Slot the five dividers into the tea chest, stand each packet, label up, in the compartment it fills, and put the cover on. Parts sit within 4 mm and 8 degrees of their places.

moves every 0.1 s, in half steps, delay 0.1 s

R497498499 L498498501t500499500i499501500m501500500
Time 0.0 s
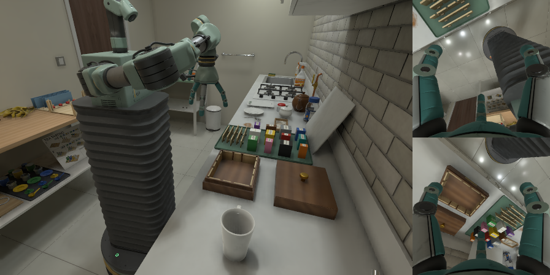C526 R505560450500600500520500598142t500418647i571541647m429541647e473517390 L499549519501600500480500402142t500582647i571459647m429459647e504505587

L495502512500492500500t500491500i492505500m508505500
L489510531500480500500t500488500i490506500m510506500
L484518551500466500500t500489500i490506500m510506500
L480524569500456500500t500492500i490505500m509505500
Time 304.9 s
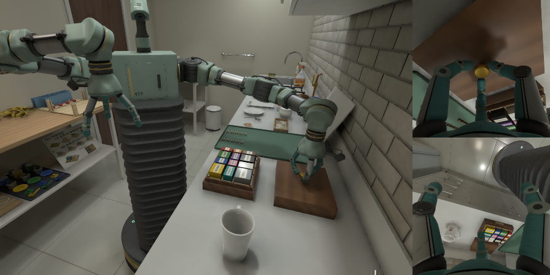C526 R432560403500600500549500587142t500418646i571541646m429541646e362511403 L597612411500600500469500405035t500525646i522487647m478487646e568550476

Li495502500m503502500
Lt500501500i495502500m504502500
Li498501500
Li500500499m504502500
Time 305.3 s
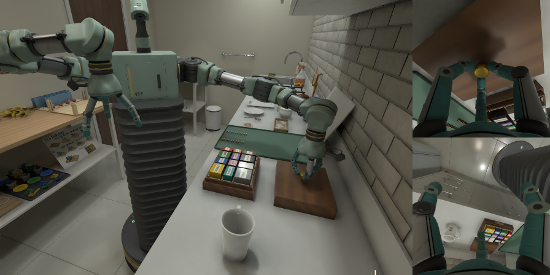C526 R432560403500600500549500587142t500418646i571541646m429541646e362511403 L597612411500600500469500405027t500522646i518490647m481489646e568549476

Lt500495499i493504497m505503498
Lt500485494i481511489m517510490
Lt500484493i479512488m518510489
Lt500483492i478512486m520511487
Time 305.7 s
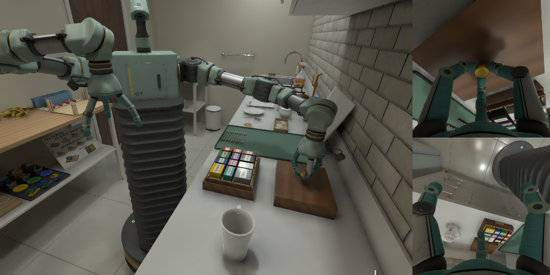C526 R432560403500600500549500587142t500418646i571541646m429541646e362511403 L597612411500600500469500405023t500521646i516491646m483491646e568549476

Lt500483492i477513486m522512487
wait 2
L496480502
L496460502
L496426502
L493398504t500481490i474514483m524513484
L481386507t500478488i472516480m527515481
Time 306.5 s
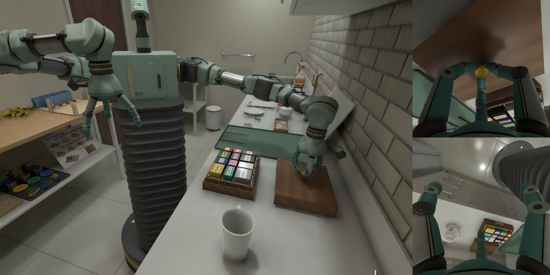C526 R432560403500600500549500587142t500418646i571541646m429541646e362511403 L597608411500600500469500405022t500521646i516491646m484491646e568547476

L466392513t500476486i469517477m530516478
L441414522t500476487
L416440528
L391466537e519506544
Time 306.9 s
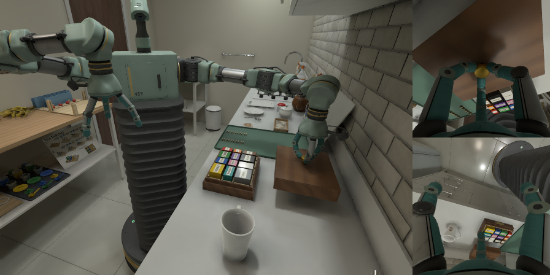C526 R432560403500600500549500587142t500418646i571541646m429541646e362511403 L593592412500600500469500405022t500520645i516491646m484490646e570539480

L374482543
L364492546
L360494548
L358496547
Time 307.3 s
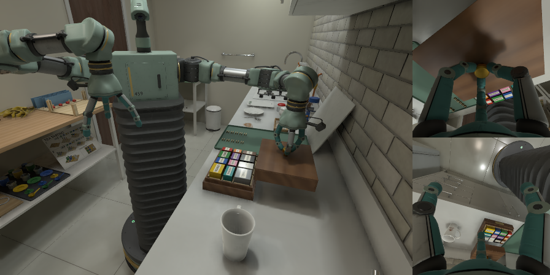C526 R432560403500600500549500587142t500418646i571541646m429541646e362510403 L576589418501600499469500405022t500520645i515491646m484490646e574540488

L360496546
L368496544
L379496541
L396496534
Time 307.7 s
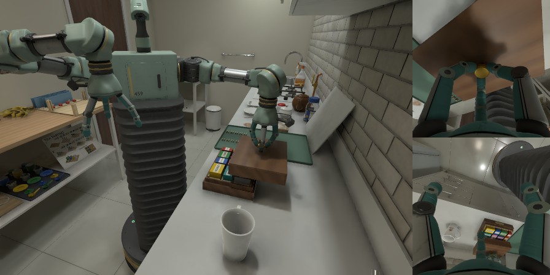C526 R432560403500600500549500587142t500418646i571541646m429541646e362511403 L555589425501600499469499405022t500520645i515491646m484490646e575543492

L411498528
L427504525
L443514521
L460526514
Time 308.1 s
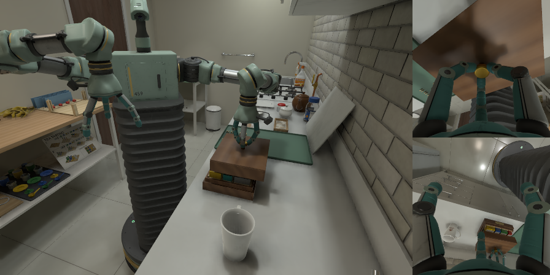C526 R432560403500600500549500587142t500418646i571541646m429541646e362510403 L540589430500600499469499405022t500520645i515491646m484490646e574545490

L473536509
L485536506
L493528504
L496518502
